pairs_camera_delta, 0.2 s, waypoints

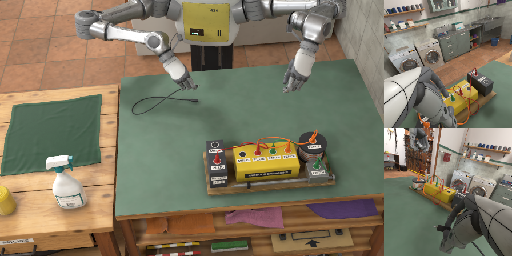R 2 -164 1906, 45 59 67, 33 59 -74, 0, tips 18 39 121, 21 61 123, 7 49 67, -11 46 61. L 328 -147 1676, -33 59 73, 13 -74 66, 11, tips 16 -31 122, 18 -70 124, 7 -47 80, -11 -43 71. Base. Camera 1459, -4 -67 -74

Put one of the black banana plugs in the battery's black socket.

R: position x=+1 y=-14 z=-34 rotation rx=-6.2 ry=-7.8 rz=+1.3 thumb thumb_x=+2 thumb_y=+17 thumb_z=-7 index index_x=+1 index_y=-17 index_z=-10 middle middle_x=+0 middle_y=-1 middle_z=+1 ring ring_x=+0 ring_y=+0 ring_z=+0 | L: position x=+0 y=+0 z=+0 grip=-1 thumb thumb_x=+0 thumb_y=+0 thumb_z=+0 index index_x=+0 index_y=+0 index_z=+0 middle middle_x=+0 middle_y=+0 middle_z=+0 ring ring_x=+0 ring_y=+0 ring_z=+0 | base forward=+0 left=+0 turn_left=+0.0
